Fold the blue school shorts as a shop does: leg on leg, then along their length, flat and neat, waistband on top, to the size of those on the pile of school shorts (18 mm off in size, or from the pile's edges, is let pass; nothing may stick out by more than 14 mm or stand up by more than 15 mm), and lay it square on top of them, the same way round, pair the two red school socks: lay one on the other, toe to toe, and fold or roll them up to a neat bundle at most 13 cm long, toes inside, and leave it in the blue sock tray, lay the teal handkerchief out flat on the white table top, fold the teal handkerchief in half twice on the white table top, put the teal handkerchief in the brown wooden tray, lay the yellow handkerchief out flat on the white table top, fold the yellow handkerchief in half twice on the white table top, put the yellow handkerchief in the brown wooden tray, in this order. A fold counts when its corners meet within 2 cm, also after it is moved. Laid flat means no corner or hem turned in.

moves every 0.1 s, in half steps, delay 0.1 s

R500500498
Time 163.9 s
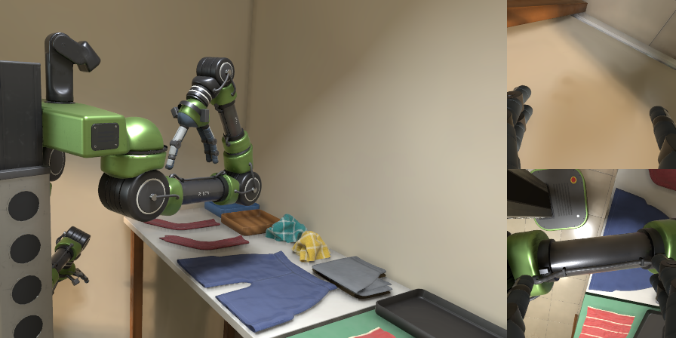C512 R462556535500600500561500579126t500425646i512574647m488574647e492580573 L338704638493588548437533430126t500575645i512426647m488426647e345658538

R498498498 L500498498
R498492498e500494500 L500492498e500494500
R498484498e500486500 L500484498e500486500
R500476498e500478500 L498476500e500476500
R500468498e500470500 L498468500e500468500
R500460498e500462500 L498460500e500458500
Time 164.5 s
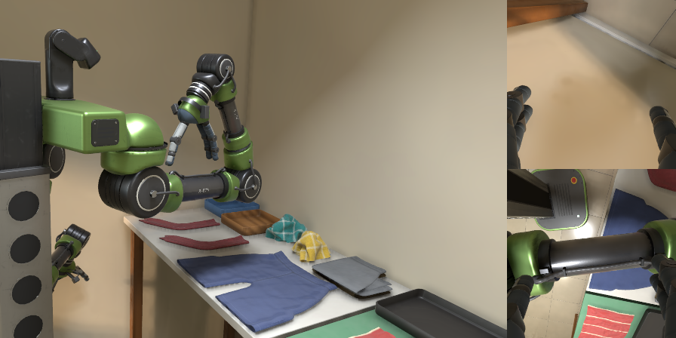C512 R462553535500600500561500579126t500425646i512574647m488574647e492578573 L338701638493588547437533430126t500575645i512426647m488426647e345657538

R498452498e500454500 L500452498e500452500
R497444496e500446500 L500444498e500448500
R497438496e500440500 L500438498e500448502
R500436498e502438500 L500436498e500448502
R500442498e500444500 L500442500e500448502
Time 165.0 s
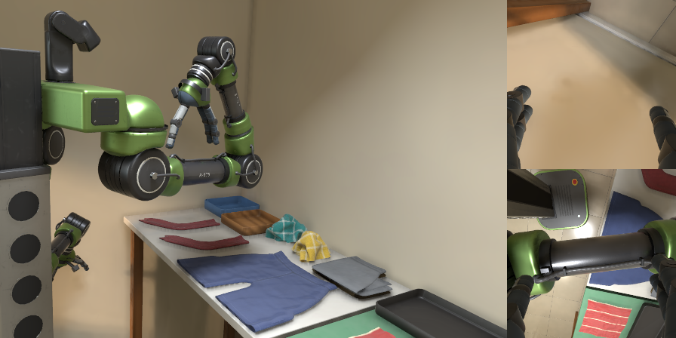C512 R462542535500600500561500579126t500425646i512574647m488574647e492567573 L338690638493588547437533430126t500575645i512426647m488426647e345647539

R500444498e500446500 L500444500e500448502
R498446498e500448500 L500446500e500448502
R498446498e500448500 L500446498e500448500
R498446498e500448500 L498446498e500448500
R500448498e500450500 L498448498e500448500
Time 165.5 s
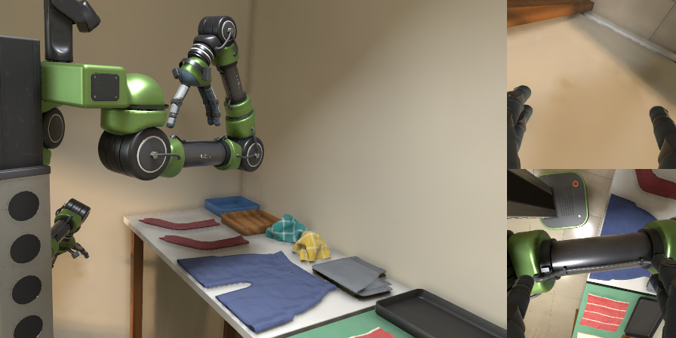C512 R462530535500600500561500579126t500425646i512574647m488574647e492555573 L338678638493588547437533430126t500575645i512426647m488426647e345635539

R500448498e500450500 L498446498e500448500
R500450498e500452500 L500448498e500448500
R497446496e500448500 L500446498e500448502
R497448496e500448500 L500448500e500448502
R497448496e500450500 L500448500e500448502
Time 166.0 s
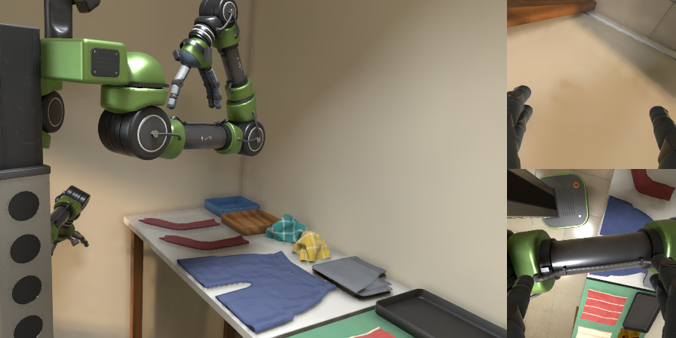C512 R462518535500600500561500579126t500425646i512574647m488574647e492544573 L338667638493588547437533430126t500575645i512426647m488426647e345624539

R498446498e500448500 L500446500e500448502
R500446498e500448500 L500446498e500448500
R500446498e500450500 L500448498e500448500
R500450498e500452500 L498450498e500448500
R498446498e500448500 L498446498e500448502
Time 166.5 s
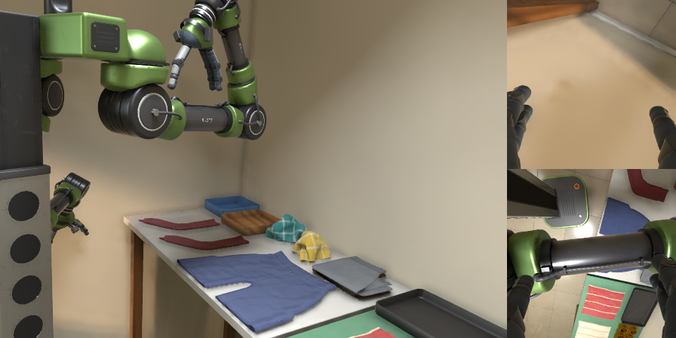C512 R462507535500600500561500579126t500425646i512574647m488574647e492532573 L338656638493588547437533430126t500575645i512426647m488426647e345613539

R498448498e500450500 L498446498e500448502
R498448498e500450500 L500448498e500448502
R498448498e500450500 L500448500e500448502
R500448498e500450500 L500448500e500448500
R499446496e500448500 L500446498e500448502
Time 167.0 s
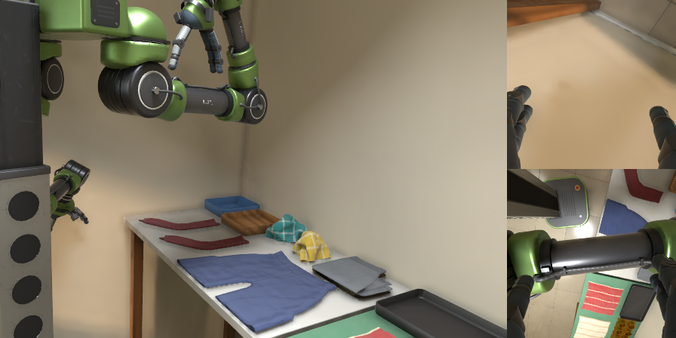C512 R462496535500600500561500579126t500425646i512574647m488574647e492521573 L338644638493588547437533430126t500575645i512426647m488426647e345602539

R499448496e500450500 L500448498e500448500
R497448496e500450500 L500448498e500448500
R498448498e500450500 L498448498e500448502
R498448498e500450500 L498448498e500448502
R498446498e500448500 L498446498e500448502
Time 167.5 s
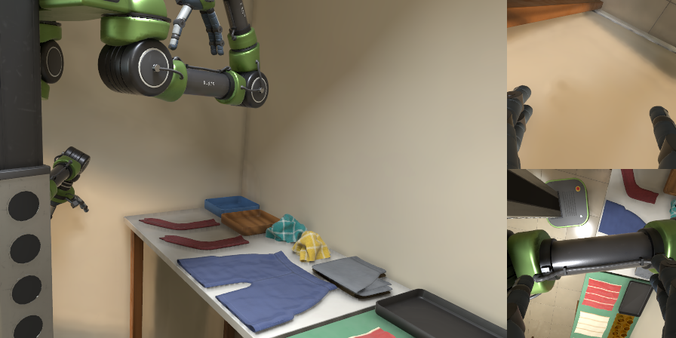C512 R462485535500600500561500579126t500425646i512574647m488574647e492510573 L338633638493588547437533430126t500575645i512426647m488426647e345590539

R498446498e500448500 L500444498e500448502
R497446496e500448500 L500446498e500448502
R499448496e500450500 L500448498e500448502
R499448496e500452500 L498450498e500448502
R500448498e500450500 L498448498e500448502
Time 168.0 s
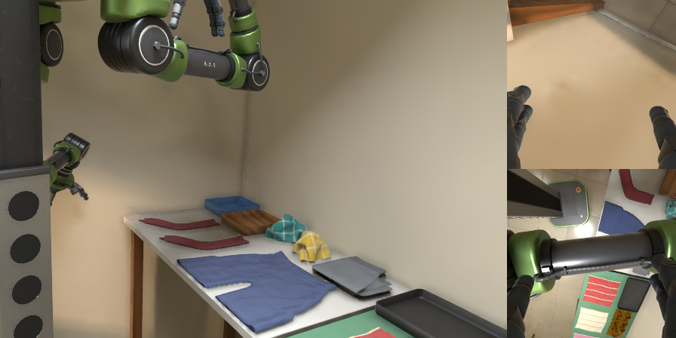C512 R462473535500600500561500579126t500425646i512574647m488574647e492498573 L338622638493588547437533430126t500575645i512426647m488426647e345579539

R498448498e500450500 L500448498e500448502
R498452498e500454500 L500450500e500448500
R498458498e500460498 L500458500e500448500
R498466498e500468498 L498466498e500456500
R497474496e500478498 L498474498e500468500
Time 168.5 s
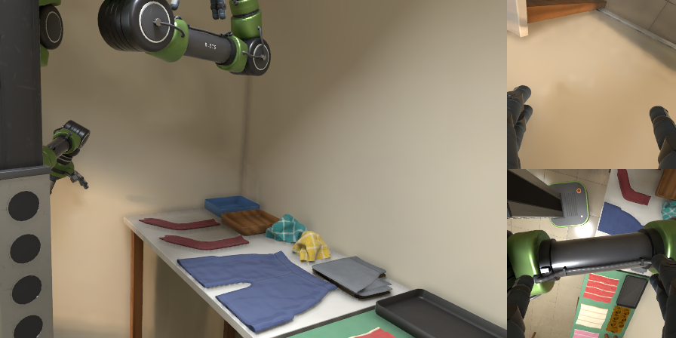C512 R462463535500600500561500579126t500425646i512574647m488574647e492488573 L338612638493588547437533430126t500575645i512426647m488426647e345568539

R499484496 L500484498e500482500
hold
R500496498 L500496498
hold
hold
hold
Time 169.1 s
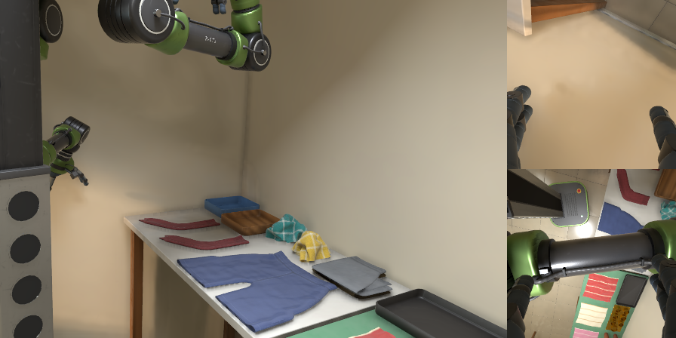C512 R462461535500600500561500579126t500425646i512574647m488574647e492485573 L338609638493588547437533430126t500575645i512426647m488426647e345563538

L510494513506498497500
L527490528513494494500
L546484550525488488500
L562480563530484483500
L573474570533482479500
L581472569533482475500
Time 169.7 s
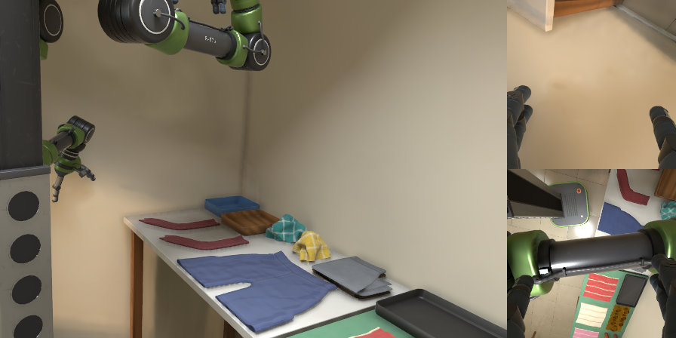C512 R462461535500600500561500579126t500425646i512574647m488574647e492485573 L345607645495582557444544430126t500575645i512426647m488426647e344564541

L584470562532480473500
L587470554528480469500
L590470545525480468500
L593470539521480466500
L594470532519478465500
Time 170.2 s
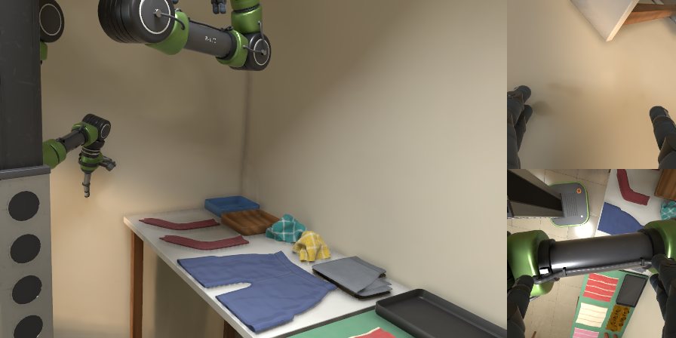C512 R462461535500600500561500579126t500425646i512574647m488574647e492485573 L363601659500568573465568436126t500575645i512426647m488426647e342566549

L595470528517478463500
L596472520512478462500
L597472514510478462500
L598474503506478461500
L599476497502478461500
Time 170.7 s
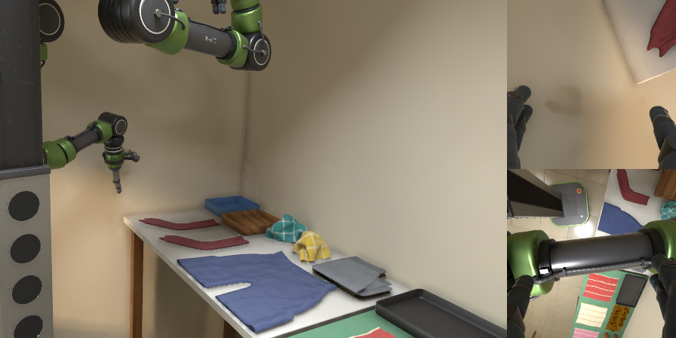C512 R462461535500600500561500579126t500425646i512574647m488574647e492485573 L384595665503559581496581441126t500575645i512426647m488426647e342567557

L599478489498480460500
L599480483496480460500
L597482475492480461500
L598482469488480461500
L598482463486482462500
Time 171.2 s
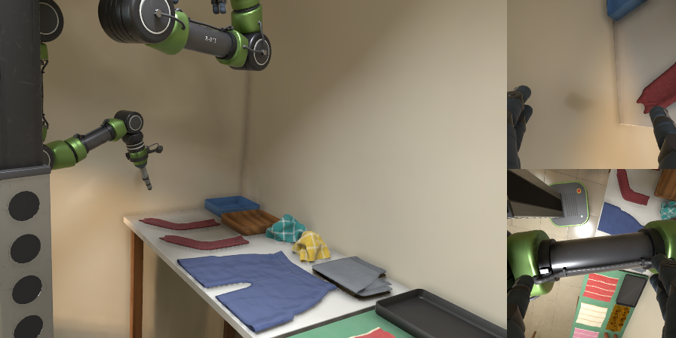C512 R462461535500600500561500579126t500425646i512574647m488574647e492485573 L406591663506558581528577443126t500575645i512426647m488426647e345568563

L597484459482482462500
L596486451480482465500
L595486445477482465500
L594486437475484467500
L591486432471486468500
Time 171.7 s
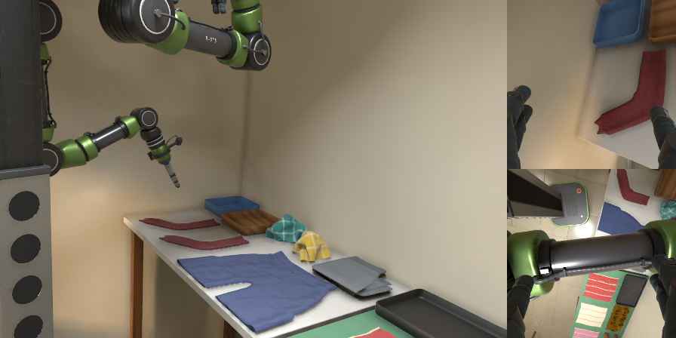C512 R462461535500600500561500579126t500425646i512574647m488574647e492485573 L427588654511566574555558440126t500575645i512426647m488426647e350568568

L588486426469486470500
L585486420467488471500
L584486416466488473500
L582484411464488475500
L579482405462490477500
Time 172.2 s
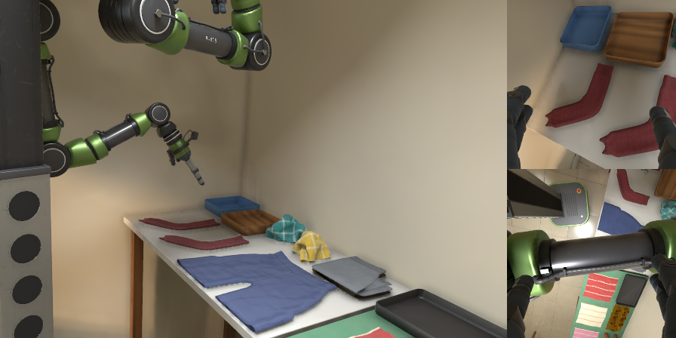C512 R462461535500600500561500579126t500425646i512574647m488574647e492485573 L447585638520578559572529437126t500575645i512426647m488426647e355567571

L572482404462492479500
L560484416467494483500
L545488435474494488500
L524492460
hold
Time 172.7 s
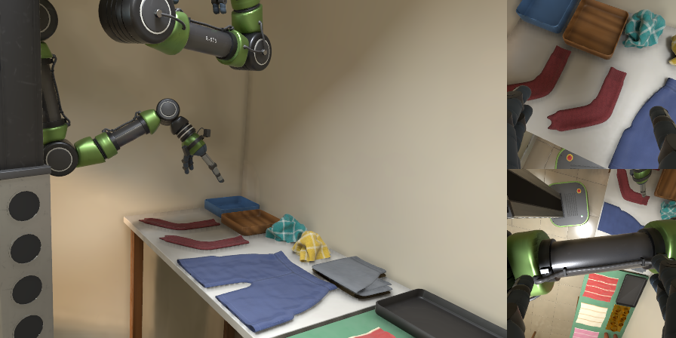C512 R463461535500600500561500579126t500425646i512574647m488574647e492485573 L462582619528587540579503438126t500575645i512426647m488426647e361567573

L501498494498500498500
hold
hold
hold
hold
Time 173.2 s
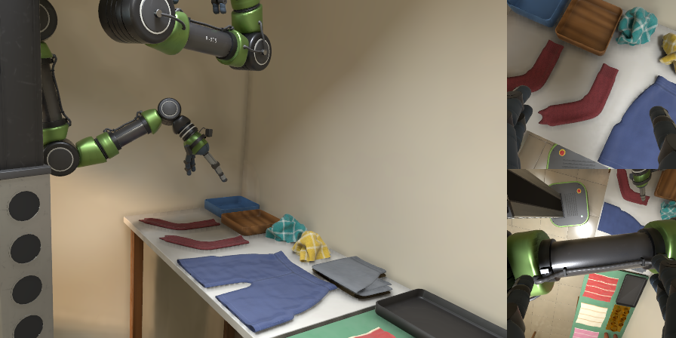C512 R462461535500600500561500579126t500425646i512574647m488574647e492485573 L463582617529588537579500439126t500575645i512426647m488426647e361566573

L496498499
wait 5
R499500494496502499500
R500498490492502499500
R504498483486504498500
R507496479479504497500
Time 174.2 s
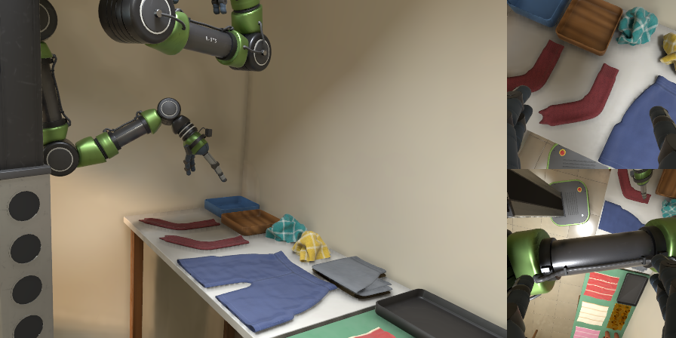C512 R463461534500600498562502578126t500425646i512574647m488574647e492485573 L463582617529588537579500439126t500575645i512426647m488426647e361567573

R512496474473506496500
R516492469469508493500
R519490465462508492500
R524484460456508490500
R530480455446504490500
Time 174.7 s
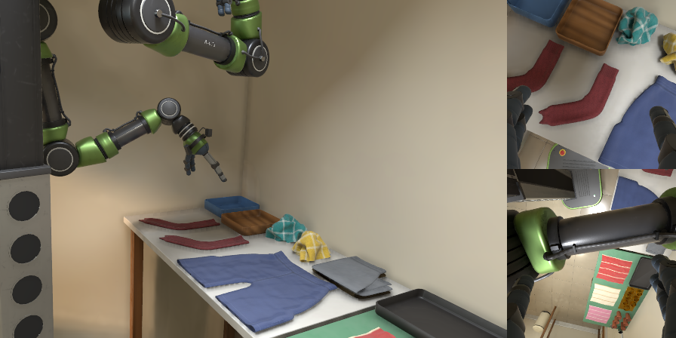C512 R466460528503598478566515574126t500425646i512574647m488574647e490490573 L463582617529588537579500439126t500575645i512426647m488426647e361567573

R529476453438500493500
R521478454438496501500
R510482458439492513500
R503484463443490523500
R501480467442490529500
